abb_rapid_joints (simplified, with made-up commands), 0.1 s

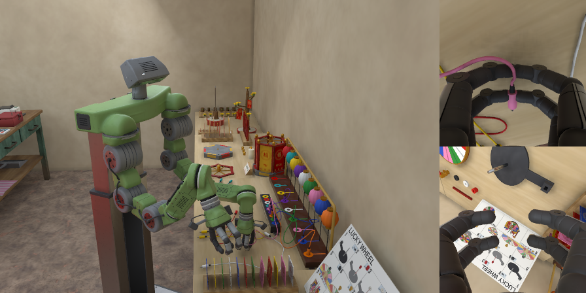R joints 17 9 63 71 122 145 -36, 599 -357 294, 50 -15 -85, -65 59 -48, 37, tips 19 -27 130, 18 26 131, -18 27 130, -18 -26 130. L joints -19 -10 64 49 133 129 -114, 490 55 21, 0 0 -100, 5 -100 0, 0, tips 18 6 129, 18 -3 130, -18 -11 128, -18 11 128. Torso joints 649. Base. Camera 1005 -1302 1019, -40 85 -34, 91 42 0
T_ROB_R: MoveAbsJ [17.1,8.8,62.7,71.4,122.1,145.2,-36.2], v10, fine, tool0;
T_ROB_R: g_MoveTo 37.4;
T_ROB_R: Set_thumb [18.9,-27.1,130.4];
T_ROB_R: Set_index [18.4,26.3,130.6];
T_ROB_R: Set_middle [-18.4,26.5,130.4];
T_ROB_R: Set_ring [-18.4,-26.3,130.4];
T_ROB_L: MoveAbsJ [-19.4,-10.5,64.3,49.3,133.3,129.2,-114.4], v10, fine, tool0;
T_ROB_L: g_MoveTo 0.0;
T_ROB_L: Set_thumb [18.1,5.9,129.4];
T_ROB_L: Set_index [18.4,-3.2,129.6];
T_ROB_L: Set_middle [-18.4,-10.8,128.4];
T_ROB_L: Set_ring [-18.4,10.6,128.1];
Set_torso [648.8];
Set_base [0.0,0.0,0.0];

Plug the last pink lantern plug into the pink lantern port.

T_ROB_R: g_MoveTo 37.7;
T_ROB_R: Set_thumb [18.9,-27.4,130.0];
T_ROB_R: Set_index [18.4,26.2,130.7];
T_ROB_R: Set_middle [-18.4,27.2,130.4];
T_ROB_R: Set_ring [-18.4,-26.7,130.4];
T_ROB_L: MoveAbsJ [-19.2,-10.8,66.1,48.9,132.0,131.1,-115.9], v80, fine, tool0;
T_ROB_L: Set_thumb [18.8,-14.9,111.2];
T_ROB_L: Set_index [18.4,27.6,99.0];
T_ROB_L: Set_middle [-18.4,21.0,102.2];
T_ROB_L: Set_ring [-18.4,-19.6,102.2];
